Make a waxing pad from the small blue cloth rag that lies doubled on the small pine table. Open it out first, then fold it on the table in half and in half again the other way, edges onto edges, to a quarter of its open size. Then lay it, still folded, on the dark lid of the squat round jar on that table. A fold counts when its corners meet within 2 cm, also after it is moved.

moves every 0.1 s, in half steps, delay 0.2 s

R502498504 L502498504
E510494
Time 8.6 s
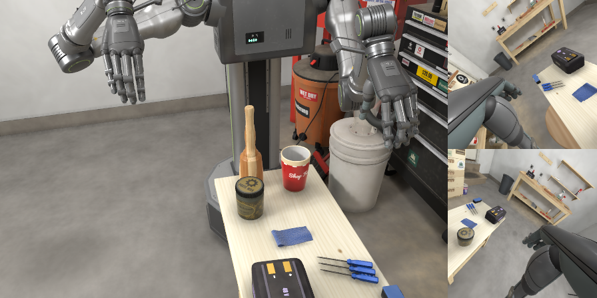C533 R438590462500600500516500401114t518487647i525624648m505625649r485625645l467623622e375585525 L580617441500600500484500599114t518513647i525376648m505376649r485375645l467377622e592630516

E535479
E565462
E586449
E586449
E564462
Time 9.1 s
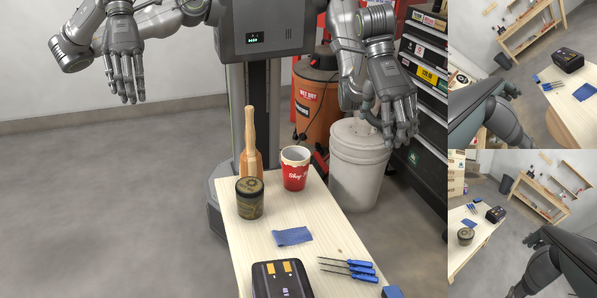C533 R438590462500600500516500401114t518487647i525624648m505625649r485625645l467623622e375585525 L580617441500600500484500599114t518513647i525376648m505376649r485375645l467377622e592630516

hold
hold
hold
hold
hold
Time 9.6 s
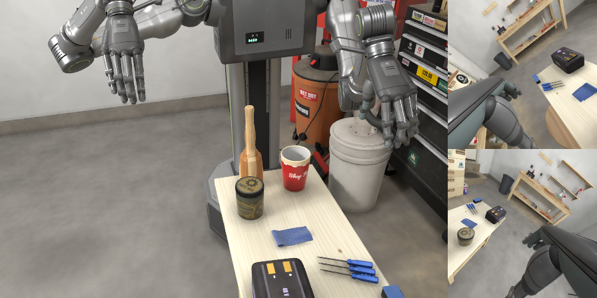C533 R438590462500600500516500401114t518487647i525624648m505625649r485625645l467623622e375585525 L580617441500600500484500599114t518513647i525376648m505376649r485375645l467377622e592630516

L502498502
hold
Li499500500m500503500
Li497500500m500523497r500515501l500504502
Li495500500m501556479r500546492l503532508
Li494500500m502565451r502572461l507566492
Lm502546446r503560441l509571458
Lm502518462r503530448l505543444
Lr501506474l502511460
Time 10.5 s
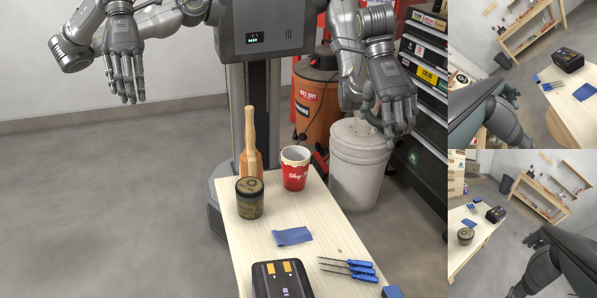C533 R438590462500600500516500401114t518487647i525624648m505625649r485625645l467623622e375585525 L580618441500600500484500599091t518513647i520377648m506431628r485423635l469412630e592630516

Lm500500495
Lr500500497l501500497
Ri499500500m500497500 Lr500500497l501500498
Ri497500500m500477497r500485501l500496502 Ll500500498
Ri495500500m501444479r500454492l503468508 Lr500500498
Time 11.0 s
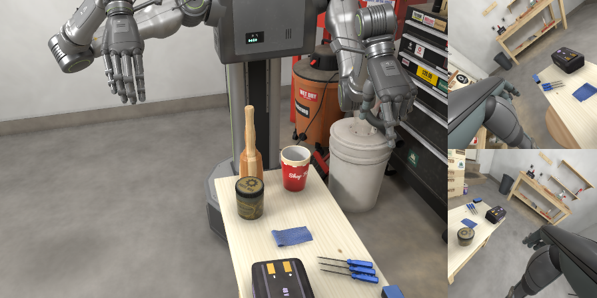C533 R438590462500600500516500401114t518487647i525624648m505625649r485625645l467623622e375585525 L580617441500600500484500599083t518513647i518376648m507448589r488453582l475455574e592630516

Ri494500500m502435451r502428461l507434492 Ll500499499
Rm502454446r503440441l509429458 Lr500499498l500499499
Rm502482462r503471448l505457444 Ll500499499
Rr501494474l502489460 Ll500500499
Rm500500495
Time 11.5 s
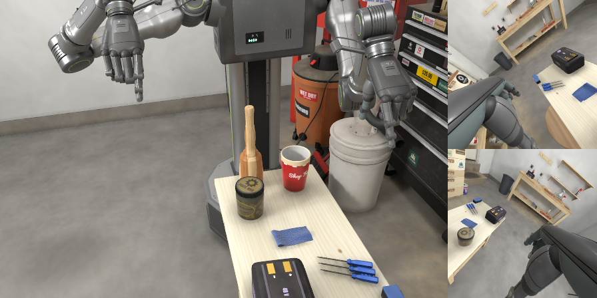C533 R438590462500600500516500401083t518487647i518623648m507553598r487548598l475547601e375585525 L580617441500600500484500599083t518513647i518376648m507448589r488453579l475454572e592630516

Rt500501500i500496501m500500498r500501494l500502494 Lt500499500i500504501
R510500494500500498500t500504501i500491501r500501495l500501496 L496500498500500502500t500496501i500509501
R520506482500500494500t500507501i500488501 L486502494498500504500t500493501i500512501
R532514468502500490500t500509501i500488501 L476506486498498506500t500491501i500512501
R542522458502500486500t500511500i500489500 L468508482498498508500t500489500i500511500
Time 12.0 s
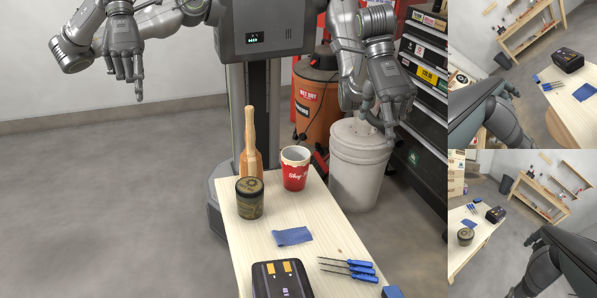C533 R439590461501600500516500401077t518489647i518617649m507552589r488548579l474547571e376585525 L580618441500600500484500599077t518511647i518383649m507448589r488452579l474454571e592630516

R550526450502500482500t500511500i500489500 L462510478498498510500t500489500i500511500
R558528444502500480500t500511500i500489500 L458510476498498512500t500489500i500511500
R564530438502500478500t500511500i500490500 L454510474496498514500t500489500i500511500
R568534434502500478500t500511500i500489500 L450512472496498514500t500489500i500511500
R570538430504500476500t500510500i500489500 L448514470496498514500t500489500i500511500
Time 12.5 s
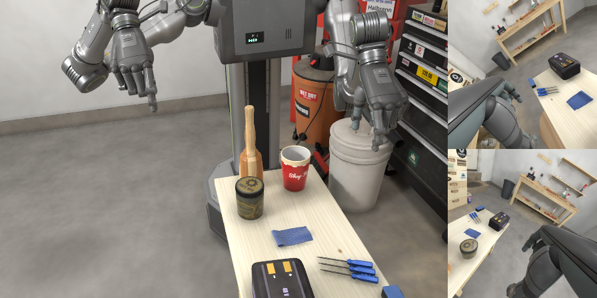C533 R449595451513599502516500401052t518506648i518599649m507552588r488548579l474546571e386597515 L572620436493600499482500598052t518494648i518401649m507448589r488452579l474454571e588629516

R572538426502500474500t500510500i500489500 L446514468496498514500t500490500i500511500
R574538424502500474500t500510500i500489500 L444514468496498516500t500490500i500511500
R576538424502502474500t500510500i500495500 L444514468496496516500t500490500i500506500
R576538426502502474500t500510500i500495500 L446514468496496516500t500490500i500505500
R574538426502502474500t500500499 L446514470496496516500t500490500i500504500
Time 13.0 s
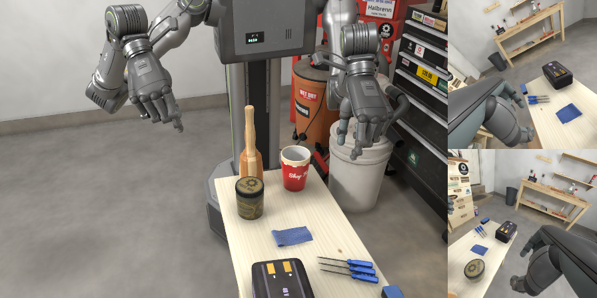C533 R466604433532594506517501401026t518523648i518582649m507552588r488548579l474546571e407613504 L559624428482598497481500598025t518476648i518419649m507448588r488452579l474454571e581628516

R568536430502500476500t501507498i501488497m500500498r500500498l500500498 L448514472496498514500t500497499i500507499m500500499r500500499l500500499
R566536434502500478500t500501500i500499500m500501500r500501500l501500500 L450514472496498514500t499500500i499500500m501500500r500499500l501500500
R560532438502502480500t500503501m500500501r500500501 L454512474496498512500t500499500i499500500m501500500
R556528444500502480500t499502501i499505501m500500501r500500501 L458510476496498512500t500494499i500505499r500500499l501500500
R548522452500502482500t500504499i500496499 L464508482496498510500t500499500i499500500m499500500r500501500
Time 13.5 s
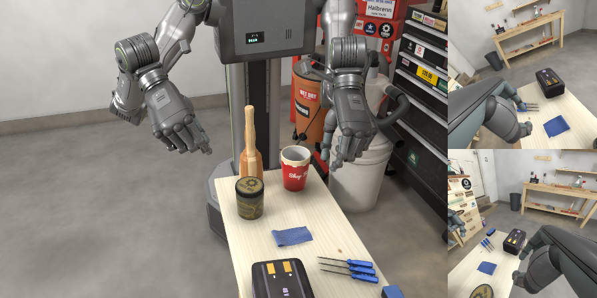C533 R480612420547588509517501401016t518530647i519576648m507552587r488548578l475546570e420619499 L548627421473596495479500598017t518470648i518423649m508448588r488452578l475454571e577627516

R540520460500502486500t499502500i499501500 L472506484496498508500t500499500i499500500r500501500
R528514474500502490500t500501500 L482504490498498506500i500497501r500500501
Ri499503501 Lt500499500
Li500499500
R502496502498500500500 L500498504
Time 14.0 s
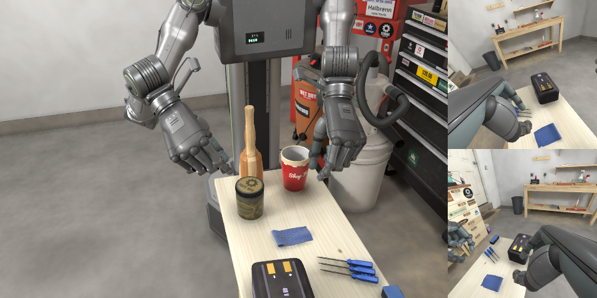C533 R490616410556582510516501401015t518532648i518579649m508552588r488548579l475546571e430622496 L541629417467594493478500597014t518467648i518423649m507448588r488453579l475454571e574626515

hold
R500496502
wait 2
R502494504 L502496504
R502492504
hold
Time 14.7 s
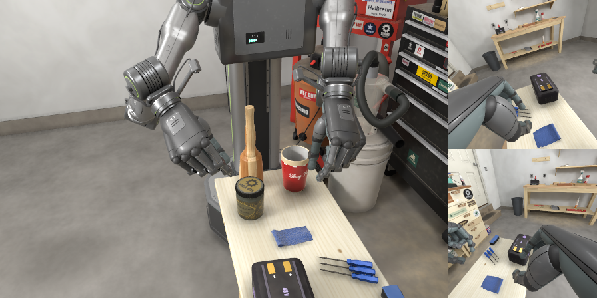C533 R490616410557582509516500401016t518532648i518579650m508552588r488548579l475546571e430622496 L541629417467594492477500597013t518466648i518423649m507448588r488452579l475454571e574626516

L502496504
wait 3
R502498504 L502498502
R502506504e504508498 L502506502e504504498
R502518502e504520498 L502516502e504516498
R502532502e504534498 L502532502i500499500e502532498
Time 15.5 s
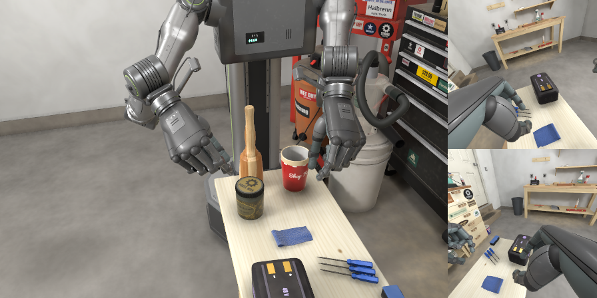C533 R490616410556582509516500401016t518532648i518579650m508552588r488548579l475546571e430622496 L541628417467594492477500597013t518466648i518423649m507448588r488452579l475454571e574626516

R502546502e504546498 L502546502e502544498
R502558502e504556502 L502560502e502554500
R500562502e504560502 L502564502e502558502
R500558502e504558500 L502560504e502556500
R500552504e504556498 L500552504e502552498
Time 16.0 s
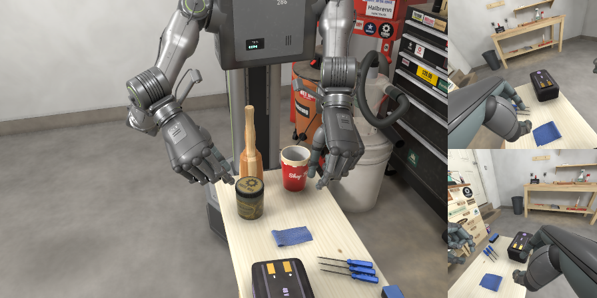C533 R490624410556582509516500401016t518532648i518579650m508552588r488548579l475546571e430629496 L541636417467594492477500597013t518466648i518423649m507448588r488452579l475454571e574633516

R502554504e504556498 L500552504e502552498
R502554504e504556498 L500552502e502552498
R502554502e504556498 L502552502e502552498
R502554502e504554498 L502554502e502552498
R502550502e504552498 L502552502e502550498
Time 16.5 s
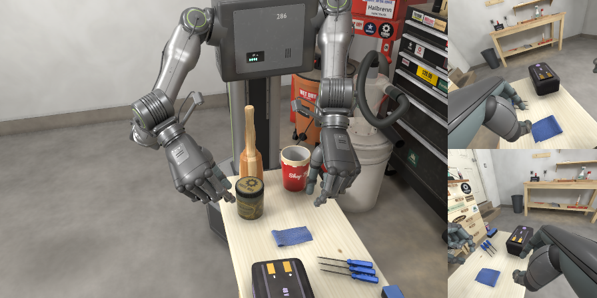C533 R490636410557582509516500401016t518532648i518579650m508552588r488548579l475546571e430642497 L541649417467594492477500597013t518466648i518422649m507448588r488452579l475454571e574645516

R502546502e504550498 L502548502e502548498
R500546502e504550498 L502546502e502548496
R500548502e504552498 L502548502e502550496
R500550502e504554498 L502550502e502550496
R502542502e504550496 L500544502e502548496
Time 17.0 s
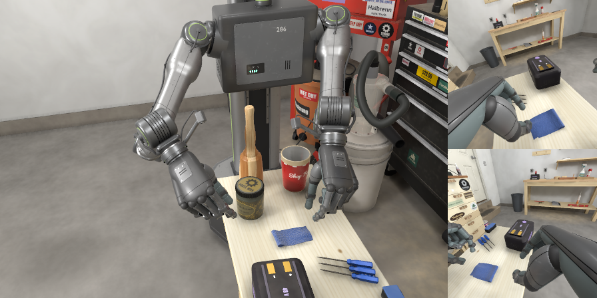C533 R490648410557582509516500401016t518532648i518579650m508552588r488548579l475546571e430653497 L541660417467594492477500597013t518466648i518422649m507448588r488452579l475454571e574657516

R502530502e504538494 L500532502e502536494
hold
hold
R502498504
hold
